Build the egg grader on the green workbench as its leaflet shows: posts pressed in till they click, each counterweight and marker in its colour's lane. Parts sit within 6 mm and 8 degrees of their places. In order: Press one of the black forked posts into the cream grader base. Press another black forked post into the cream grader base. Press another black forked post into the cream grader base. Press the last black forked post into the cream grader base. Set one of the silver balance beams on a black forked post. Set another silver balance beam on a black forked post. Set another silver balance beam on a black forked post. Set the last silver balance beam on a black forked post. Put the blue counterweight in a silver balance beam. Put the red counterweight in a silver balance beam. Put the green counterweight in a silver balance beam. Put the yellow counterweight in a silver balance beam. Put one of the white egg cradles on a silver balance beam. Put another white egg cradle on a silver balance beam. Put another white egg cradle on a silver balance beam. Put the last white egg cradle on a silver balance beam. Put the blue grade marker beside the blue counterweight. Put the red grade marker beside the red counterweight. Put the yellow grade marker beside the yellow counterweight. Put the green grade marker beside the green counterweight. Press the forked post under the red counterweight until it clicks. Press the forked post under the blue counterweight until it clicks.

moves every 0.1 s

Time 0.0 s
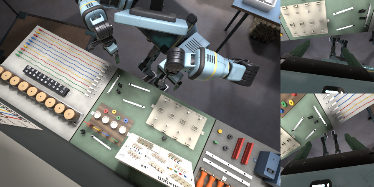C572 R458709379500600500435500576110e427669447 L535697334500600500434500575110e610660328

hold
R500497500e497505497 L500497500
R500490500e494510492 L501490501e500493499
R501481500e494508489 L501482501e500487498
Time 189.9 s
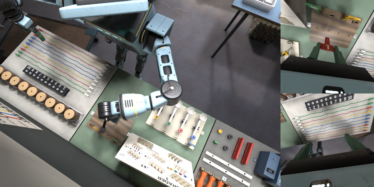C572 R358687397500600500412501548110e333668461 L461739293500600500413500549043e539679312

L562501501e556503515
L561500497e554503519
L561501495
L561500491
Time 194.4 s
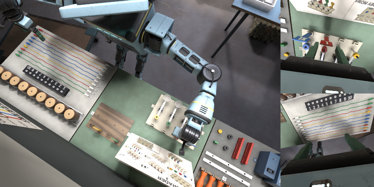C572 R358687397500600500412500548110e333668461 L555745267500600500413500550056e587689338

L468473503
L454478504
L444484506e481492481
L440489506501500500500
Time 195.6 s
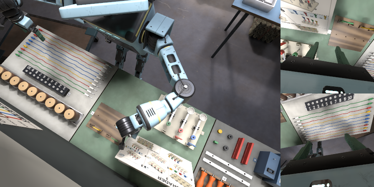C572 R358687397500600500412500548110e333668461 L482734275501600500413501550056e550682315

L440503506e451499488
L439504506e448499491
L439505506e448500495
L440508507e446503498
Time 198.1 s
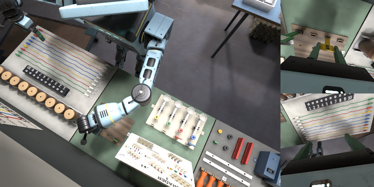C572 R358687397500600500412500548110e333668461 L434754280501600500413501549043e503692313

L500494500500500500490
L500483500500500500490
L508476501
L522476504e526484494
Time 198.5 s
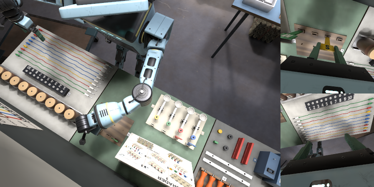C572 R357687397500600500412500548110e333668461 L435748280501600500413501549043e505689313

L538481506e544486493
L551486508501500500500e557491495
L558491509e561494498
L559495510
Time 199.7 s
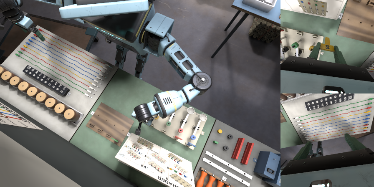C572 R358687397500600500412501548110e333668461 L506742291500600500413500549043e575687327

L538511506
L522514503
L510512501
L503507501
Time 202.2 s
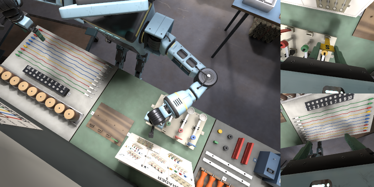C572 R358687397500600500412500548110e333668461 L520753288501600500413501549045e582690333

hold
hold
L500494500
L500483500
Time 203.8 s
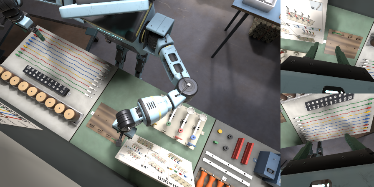C572 R358687397500600500412500548110e333668461 L476728268488597478413501550056e551681315

L461526483493500504500
L472533487495500503500
L483533492
L492528496
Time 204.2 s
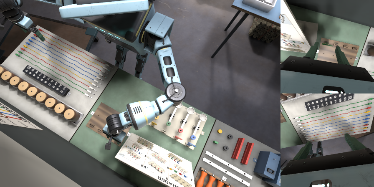C572 R357687397500600500412500548110e333668461 L462741263484595472413501550056e541687312

L498518498
L500509500
hold
hold
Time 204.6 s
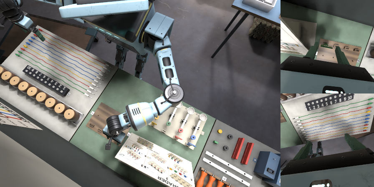C572 R358687397500600500412500548110e333668461 L462745262484594471413501550056e540689312

hold
L500510500
L500518501500499500500
L500520501e498505499
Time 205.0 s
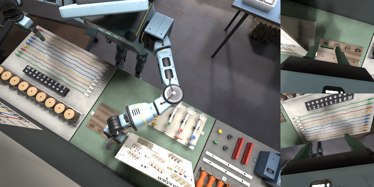C572 R358687397500600500412500548110e333668461 L462749263484594471413500549056e540691312

L499515500
L500509500
L500504500
L500502500
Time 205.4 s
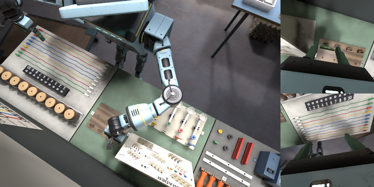C572 R357687397500600500412500548110e333668461 L462754263484594471413500549056e539692312

L500501500500500500460
L500500500500500500460
L500500501500500500460
L500500501500500500490
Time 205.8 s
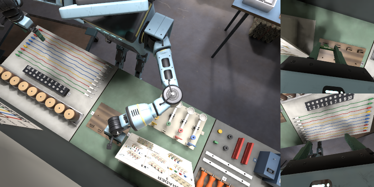C572 R358687397500600500412500548110e333668461 L461754263484594471413501549043e539692312

L501498500500500500490
L501487500500500500490
L501472500
L504457501
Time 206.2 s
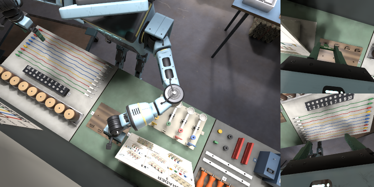C572 R358687397500600500412500548110e333668461 L462746263484594471413501549043e540690312

L508447502e507477502
L516445505e515474505
L524449507
L533459509
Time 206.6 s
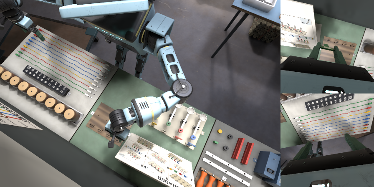C572 R357687397500600500412501548110e333668461 L470723265484594470413501549043e547681314

L541466510
L549475512
L555482514
L558490515
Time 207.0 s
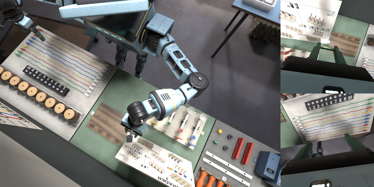C572 R357687397501600500412501548110e333668461 L489714270484594470413501549043e564679321

L560497515
L559504515
L558511515
L553519514
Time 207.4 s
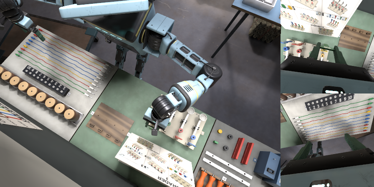C572 R358687397500600500412501548110e333668461 L517716277484594471413500549043e584684336

L548527512
L539536510500501499500
L531543508
L521547505
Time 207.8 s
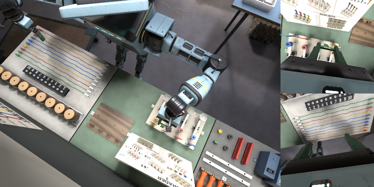C572 R358687397500600500412501548110e333668461 L533732281484594471413501550043e596689350

L513547503
L506539502
L502527501
L500514500
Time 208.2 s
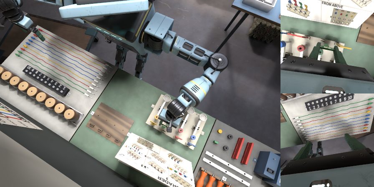C572 R358687397500600500412500548110e333668461 L535746282484594471413501550043e598690354

L500505500
hold
hold
L505500493501500501500
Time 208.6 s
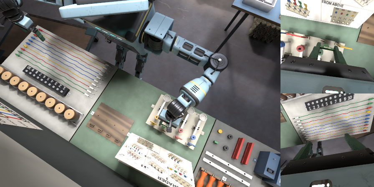C572 R358687397500600500412500548110e333668461 L536748282484594471413501550043e598690354

L509501487502500501500
L508502488
L505502492
L502503495
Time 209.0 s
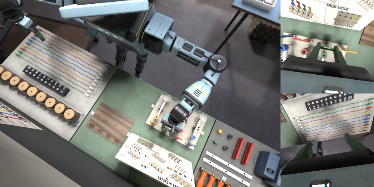C572 R358687397500600500412500548110e333668461 L539749277483595473413499550043e597690352

L499504497
L498504496
L497504496
L499507498
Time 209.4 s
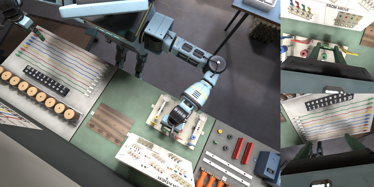C572 R358687397500600500412500548110e333668461 L538750276484595473413499550043e596690350

L501507501
L501507502
L501507501
L500505500
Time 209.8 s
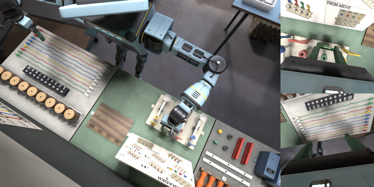C572 R358687397500600500412500548110e333668461 L538753276483595473413499550043e596690351

L500502500
hold
hold
L500501500500500500513
hold
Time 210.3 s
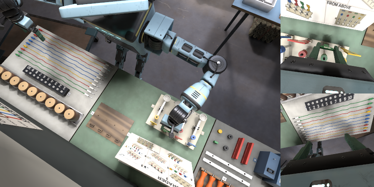C572 R357687397500600500412500548110e333668461 L538753276483595473413499550050e596690351

hold
L500500500
L500493500
L500481500
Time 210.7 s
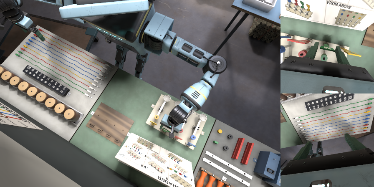C572 R358687397500600500412500548110e333668461 L538752276483595473413499550056e596690351

L503470507
L509465518
L517464529
L522467540e518502540
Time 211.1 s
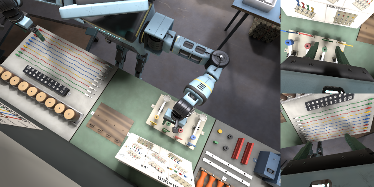C572 R357687397500600500412500548110e333668461 L542738284483595472413499550056e600689359

L524472544501500500500e516504543
L523476542e513504542
L519484535e509504536
L514494526
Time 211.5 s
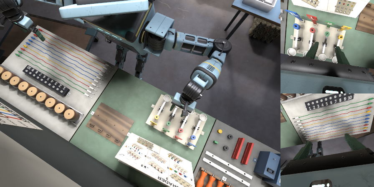C572 R358687397500600500412500548110e333668461 L552728301483595472413499550056e606691377

L508501515
L503501506
hold
hold
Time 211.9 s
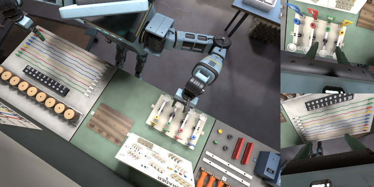C572 R357687397500600500412500548110e333668461 L554728305483595473413499550056e607691382

hold
L508511495502500499460
L516524489505500497460
L523537483511500494462
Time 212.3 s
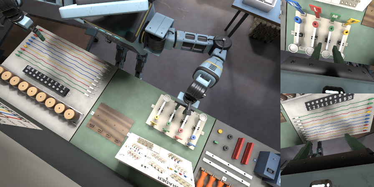C572 R357687397500600500412500548110e333668461 L557733303485596476413499550037e607690380

L528545480515500491500
L529547480516500490500
L527543483513500491500
L519535488508500494500
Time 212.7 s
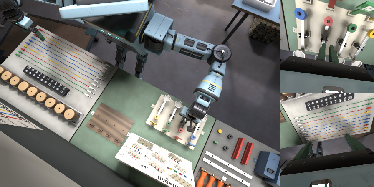C572 R357687397500600500412500548110e333668461 L570754294499600500413499550013e603688365

L511526493
L504514497500500499500
hold
hold
